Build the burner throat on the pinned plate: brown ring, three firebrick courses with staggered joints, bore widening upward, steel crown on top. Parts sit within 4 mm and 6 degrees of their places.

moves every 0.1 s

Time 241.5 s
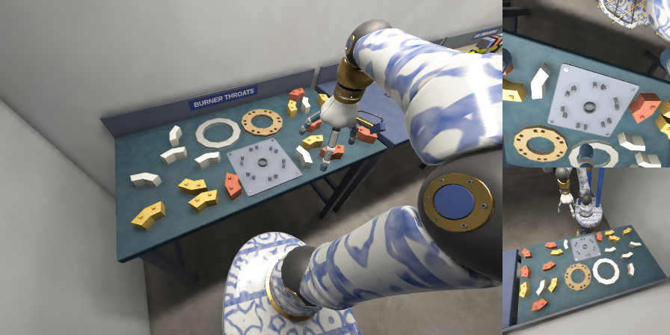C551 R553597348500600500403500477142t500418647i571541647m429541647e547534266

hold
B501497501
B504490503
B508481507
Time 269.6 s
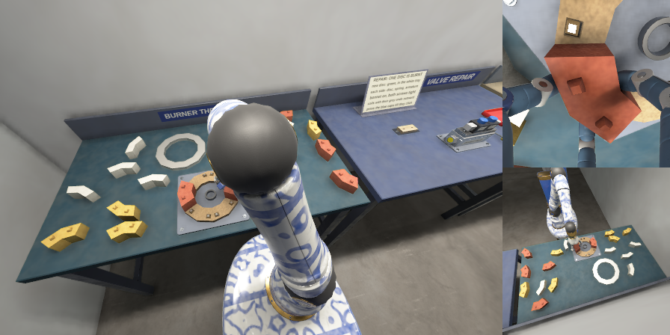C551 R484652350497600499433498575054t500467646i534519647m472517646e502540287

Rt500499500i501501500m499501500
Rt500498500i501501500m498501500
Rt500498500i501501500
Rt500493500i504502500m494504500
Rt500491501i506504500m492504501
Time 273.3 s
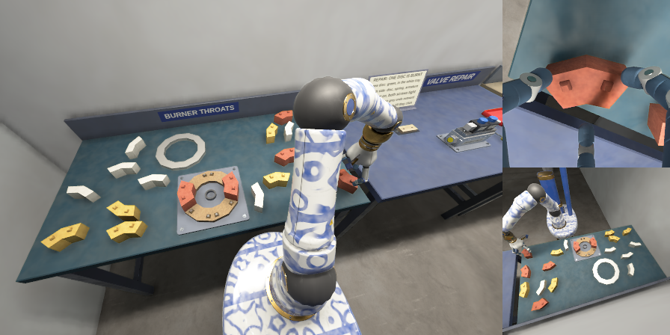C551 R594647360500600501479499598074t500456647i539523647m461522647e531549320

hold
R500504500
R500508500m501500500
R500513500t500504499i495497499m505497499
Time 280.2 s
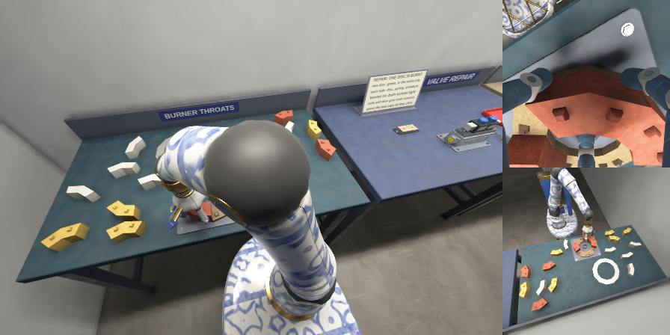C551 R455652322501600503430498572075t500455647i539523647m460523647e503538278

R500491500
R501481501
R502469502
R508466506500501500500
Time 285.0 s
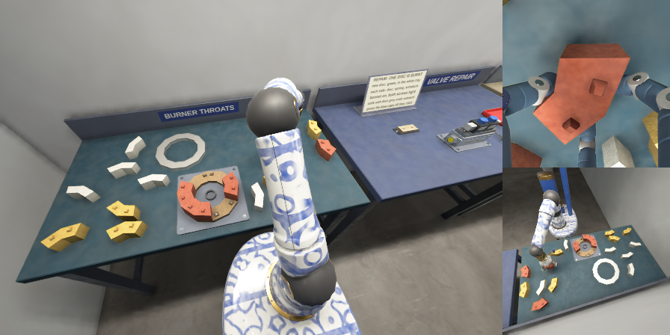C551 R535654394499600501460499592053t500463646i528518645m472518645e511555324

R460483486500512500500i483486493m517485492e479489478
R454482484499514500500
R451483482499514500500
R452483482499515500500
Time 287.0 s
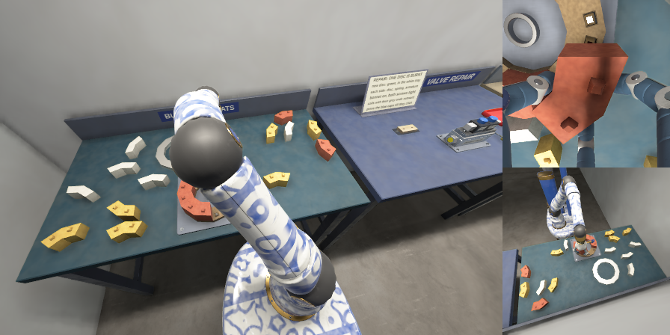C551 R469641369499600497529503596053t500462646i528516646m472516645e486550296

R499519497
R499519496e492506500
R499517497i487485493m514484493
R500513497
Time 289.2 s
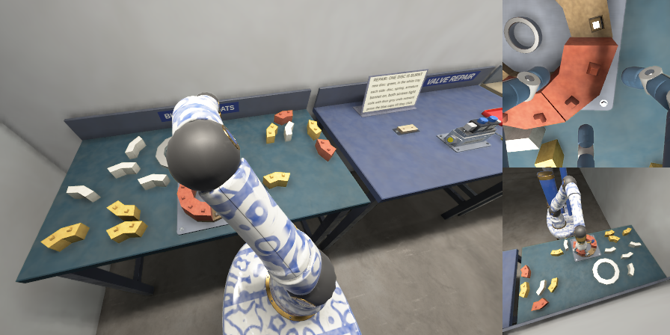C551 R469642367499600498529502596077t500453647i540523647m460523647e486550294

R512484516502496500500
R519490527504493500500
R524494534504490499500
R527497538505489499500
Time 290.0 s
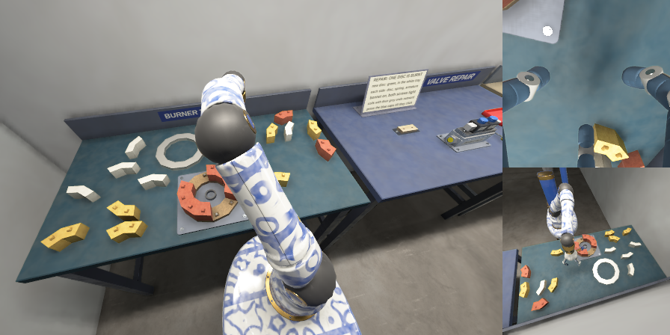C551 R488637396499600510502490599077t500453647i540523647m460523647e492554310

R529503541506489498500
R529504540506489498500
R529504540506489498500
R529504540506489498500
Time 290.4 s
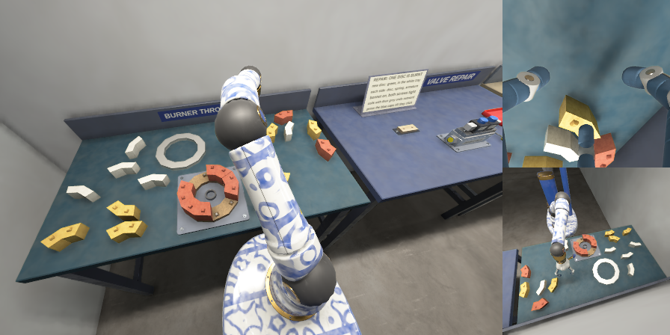C551 R501639414499598518485483597077t500453647i540523647m460523647e497560323

R528504540506489498500
R528504540507489497500
R528504540507489497500
R528504540506489497500
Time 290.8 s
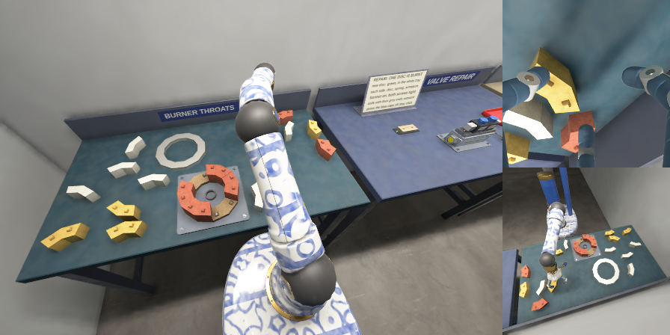C551 R513641431500597526468475592077t500453647i540523647m460523647e506569335

R527504539506490497500
R525504536506491497500
R519503528505493498500
R512502519503495499500
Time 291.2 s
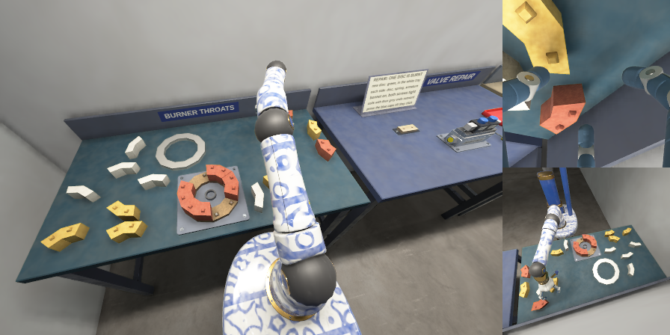C551 R524642446500595532456471585077t500453647i540523647m460523647e517581345

R506501510502497499500
R502501504
hold
hold
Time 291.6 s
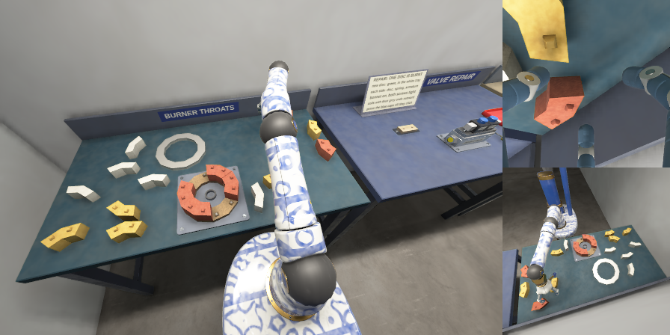C551 R525643449500594534453470583077t500453647i540523647m460523647e519584347

B501499500
B505490500
B513477500
B519465500
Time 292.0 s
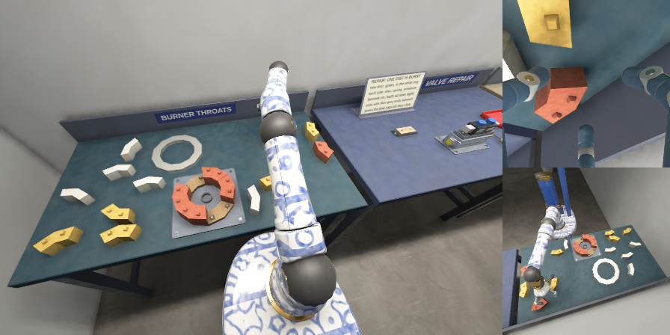C551 R525642449500594534453470583077t500453647i540523647m460523647e517583345

B522459500
B520462500
B515472500
B508487500
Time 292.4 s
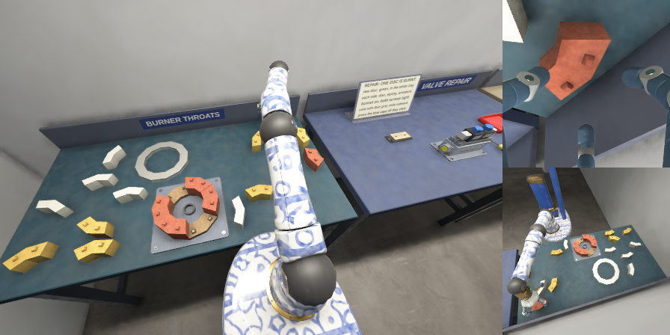C552 R525643449499594534453470583077t500453647i540523647m460523647e518584345

hold
hold
hold
hold
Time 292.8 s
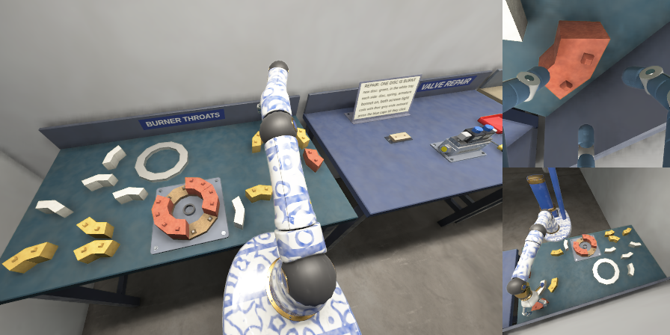C551 R525643449500594534453470583077t500453647i540523647m460523647e519583346

hold
hold
hold
R501507500
R501514501
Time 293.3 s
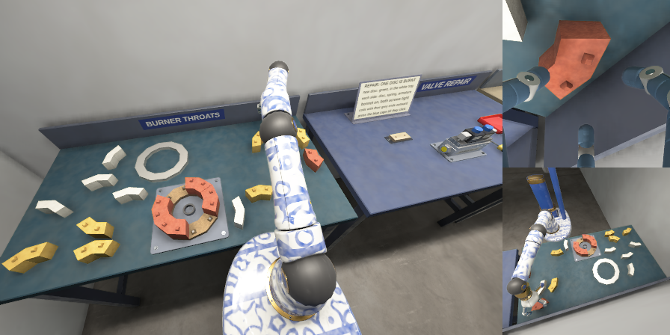C551 R526644449500594534453470583077t500453647i540523647m460523647e519584347

R501517502
R502516502
R502516500
R501516500t500503500i498499500m502499500
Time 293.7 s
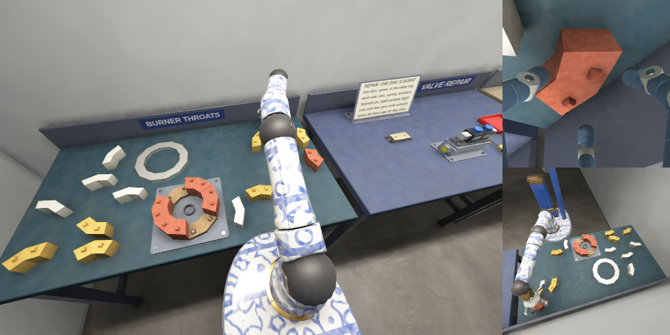C551 R526651450500594534453470583077t500453647i540523647m460523647e518586347

R499517500t500505500i496498500m504498500
R499516500t500505500
R500512500t500505500i496498500m504498500
R500507500t500505500i496497500m504497500
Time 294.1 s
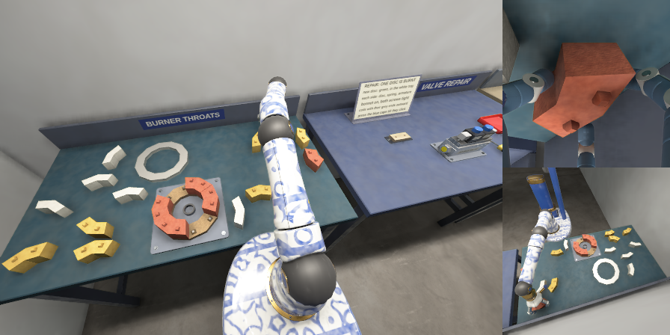C551 R526658450500594534453470583069t500458647i537521647m463521647e518588348

R500503500t500506500i496497500m504497500
R500501500t500499500i496497500m504497500
Rt500503499i496498499m504498499
Rt500511497i487492496m513492496
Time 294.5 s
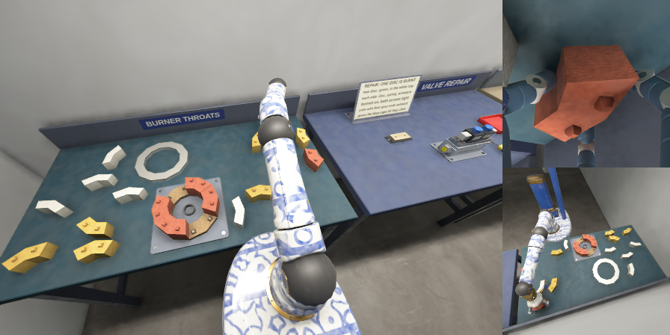C551 R526659450500594534453470583063t500460647i534520647m466520647e518588348

R500499500t500519495i480488493m521488493
R500494500t500521493i478486491m523486491
R500487500t500522493i480487492m521485491
R500478500i484488494m517484493
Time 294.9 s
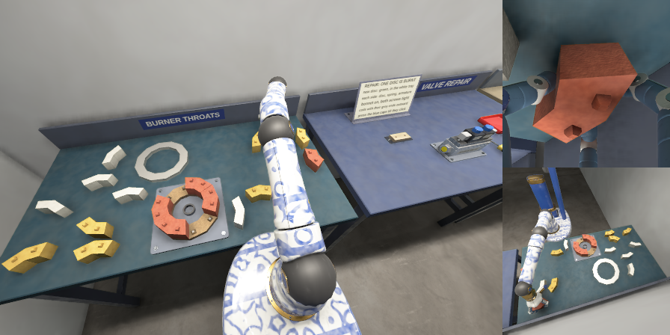C551 R526656450500594534453470583053t500462646i527518645m473519645e518587348

R500471498i485487494m514484493
R496472494m514483493
R490476490499499500500
R481482481499498500500i487486494m514483493
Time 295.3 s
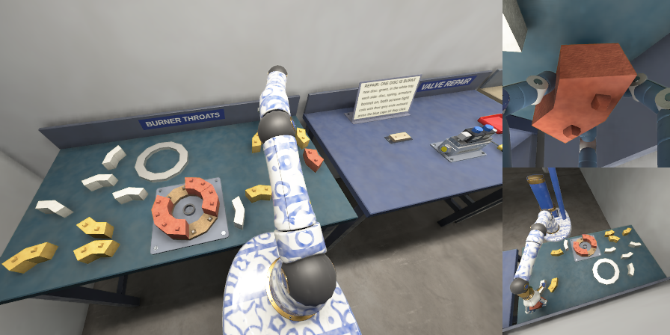C551 R524645447499594534453470583053t500462646i526517645m473518645e517582345

R473486472499498500500
R466489464499497499500e470465470
R463492462499497499500t500522493i487485494m514482493
R462493461498497499500
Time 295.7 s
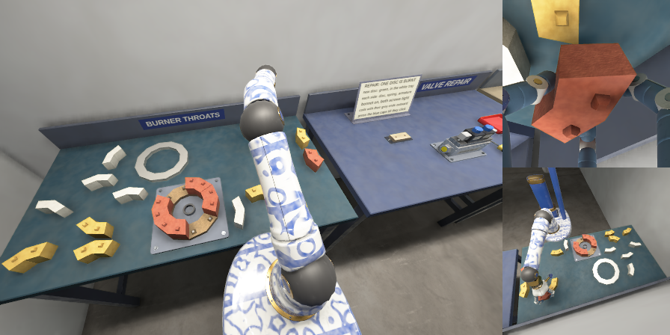C551 R510641434499594533449471581053t500461647i527517645m472518645e506567333

R462494460498496499500
R463495461498496499500i489486494m513483493
R462495461498497499500
R462496462498497499500
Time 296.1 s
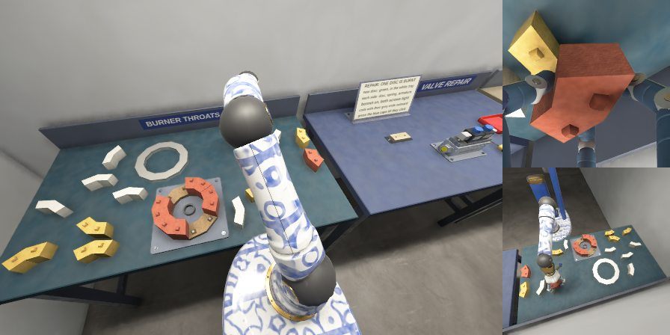C551 R494639417498595531445473579053t500461647i526516645m472517645e498556319

R462496461498496499500i490486495m512483494e486486470
R462496461498496500500e487487470
R462496461498496500500
R463496462498497499500i491486496m512482494
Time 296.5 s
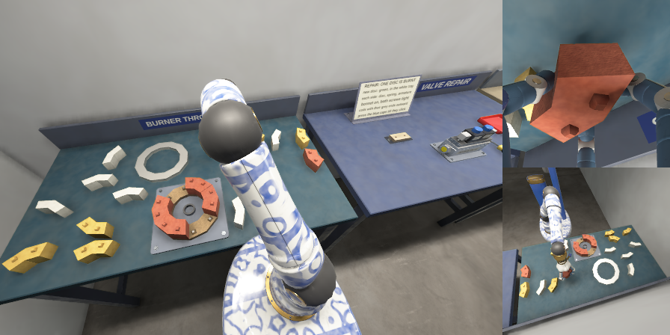C551 R480638402497595530440475576053t500460647i526516645m472516645e493550305

R463497462499497499500
R462497462499496499500i492485496m511482494
R462497461498496500500
R463497462498497500500
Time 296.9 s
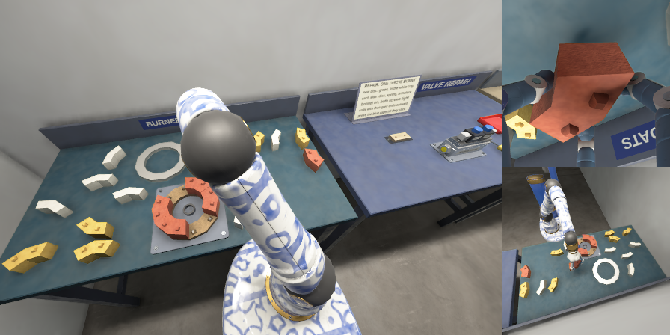C551 R463637385497596529436476573053t500460647i527515646m472516646e491547294

R463497462498496499500
R462497461499496499500e492500478
R462498462499496500500i493485495m510483494e491501479
R462499461498496500500
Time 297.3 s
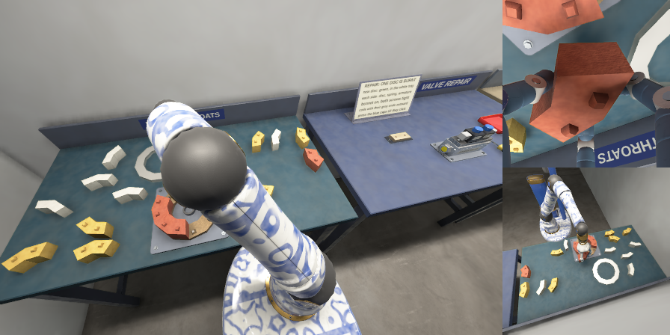C551 R445636366496596527431478569053t500460647i527515646m472516645e488546285

R463499462498497500500
R465501465499497500500
R469503469499497500500
R478505477499497500500
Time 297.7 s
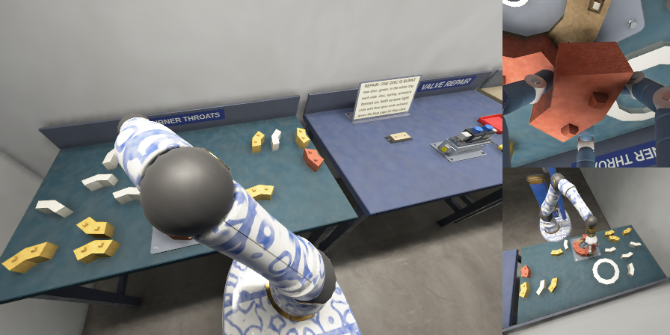C551 R430637351496597525428480567053t500459647i527515646m472516645e484547278

R486505486
R494503494
hold
hold
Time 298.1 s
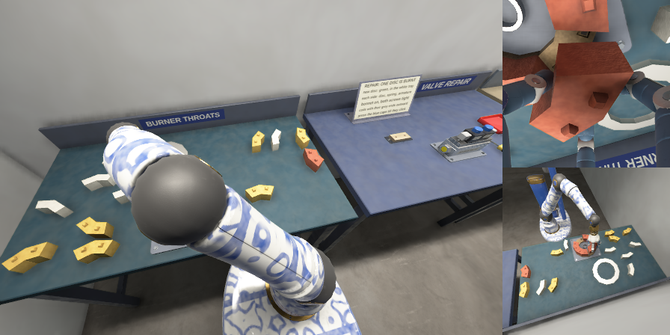C551 R426638347495597524427480566053t500459647i527515646m472516645e483548277

hold
R500505500501503500500
R500511500501506501500
R501516499501505501500
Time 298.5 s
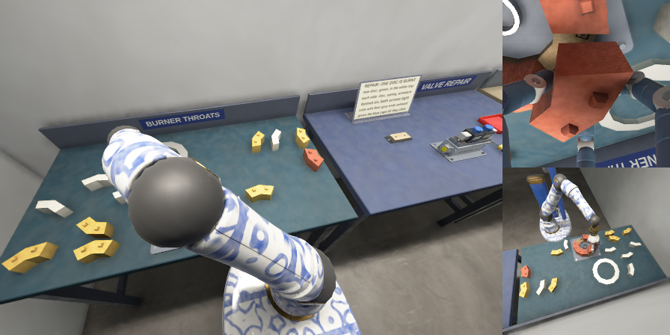C551 R426641347496597525430479568053t500459647i527515646m472516645e481549277

R502519499
R503519498
R503517497
R502513497
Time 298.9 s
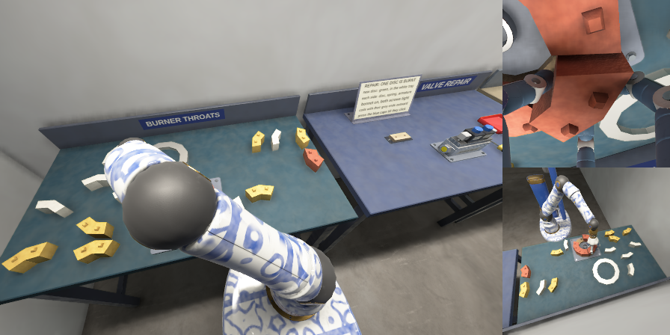C551 R427649346496596526432478570053t500459647i527515646m472516645e479551277

R501509498
R501506499
R502505499t500519495i493492497m509491496
R501503500t500507499i498496499m503496499
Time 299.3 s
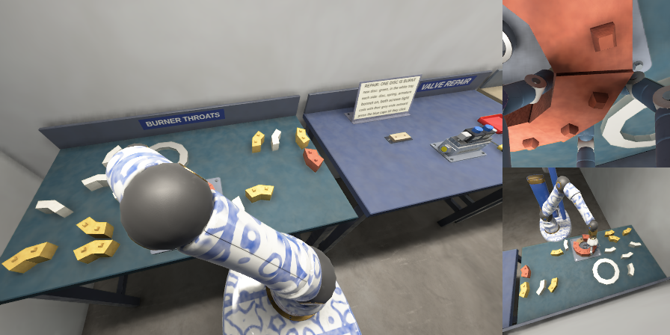C551 R428653345496596526432478570053t500459647i527515646m472516645e478552277

R500501500t500499500i501500500m499500500
Rt500498500i501500500
Rt500498500i502500500m498500500
Rt500498500i502501500m497500500
Rt500495500i507504500m493503500
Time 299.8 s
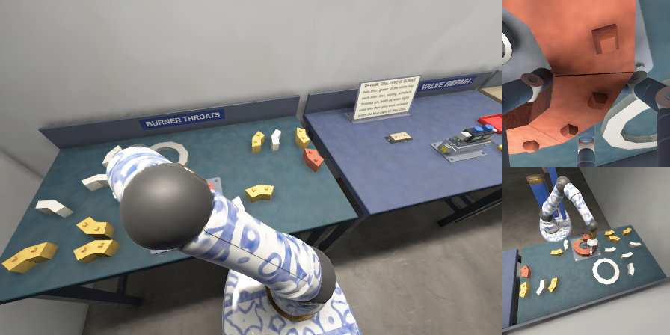C551 R428653345496597526432478570060t500456647i530516646m470517646e478552277

Rt500492500i512507501m488506501
Rt500495500i510506501m491506501
Rt500500499
R500496500t500503500
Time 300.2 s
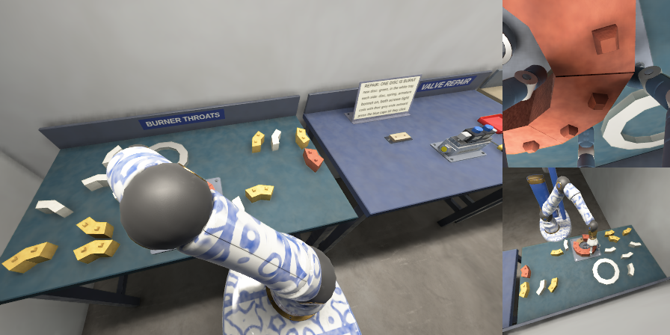C551 R428653345496597526432478570078t500450647i540522647m460523647e478552277

R500491500t500501500i499500500m501500500
R501483500t500501500e504496495
R501475500t500505499i493496499m507496499
R500472500t500503500i499500500m501499500
